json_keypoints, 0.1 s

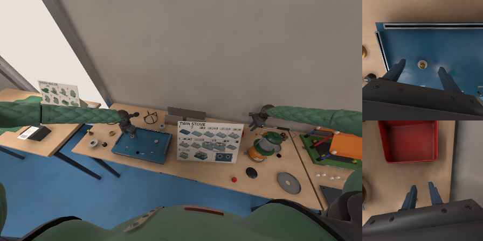R 723 -640 45, 2 15 -99, 99 -10 0, 30. L 692 338 81, -1 1 -100, -49 -87 0, 84. Base. Head -4 49. Camera 144 -7 858, 65 -4 -76, -7 -100 0
{"right": {"points": [720.8, -658.0, 164.0, 697.8, -637.0, 45.4, 747.5, -642.1, 45.4]}, "left": {"points": [693.3, 336.7, 201.4, 666.8, 292.4, 81.1, 718.1, 383.0, 81.6]}, "base": [0.0, 0.0, 0.000], "head": [-0.068, 0.848]}

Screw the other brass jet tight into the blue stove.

{"right": {"points": [691.4, -698.0, 170.1, 669.7, -669.7, 52.8, 719.5, -674.8, 53.0]}, "left": {"points": [693.5, 345.8, 227.1, 668.8, 300.6, 106.9, 716.1, 393.2, 107.4]}}
